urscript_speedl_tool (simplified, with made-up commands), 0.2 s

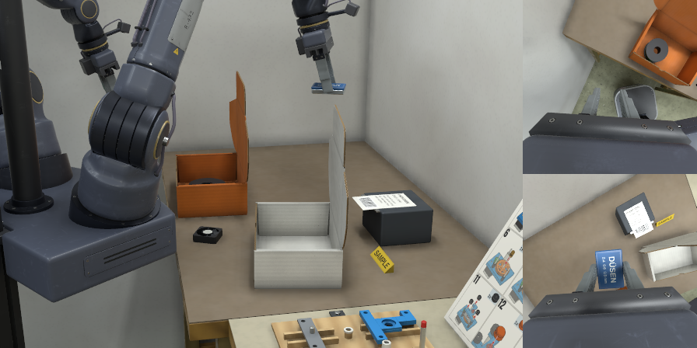R 145 316 1538, 26 97 -5, -20 0 -98, 46. L -359 383 1721, 26 95 16, 51 0 -86, 35. Base. Camera 1459, 0 32 95, 100 0 0

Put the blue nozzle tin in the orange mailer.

right: speedl(in_tool([-0.154, 0.033, -0.229, 0.05, 0.00, -0.14]), a=5)
right: rq_move(157)
left: speedl(in_tool([0.000, 0.000, 0.000, 0.00, 0.00, 0.00]), a=5)
left: rq_move(173)
set_base([0.000, 0.000, 0.00])
